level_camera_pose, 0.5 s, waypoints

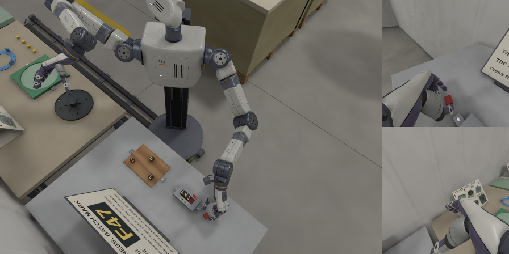R -493 824 640, -10 67 -74, -99 -9 5, 96, tips 15 -12 123, 21 106 124, 4 106 125, -13 107 122, -28 104 102. L 135 1205 259, -49 83 -28, -51 -1 86, 22, tips 15 -21 124, 15 -72 125, 6 -44 74, -10 -40 66, -21 -39 60. Base. Camera 1251, 4 86 50, 100 -5 0
R377706410490567426401491505096t500500500i500500500m500500500r500500500l500500500 L534801315451583472449499586022t500500500i500500500m500500500r500500500l500500500 B500500500

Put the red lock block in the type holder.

L534808314452582471448500586022t500501500
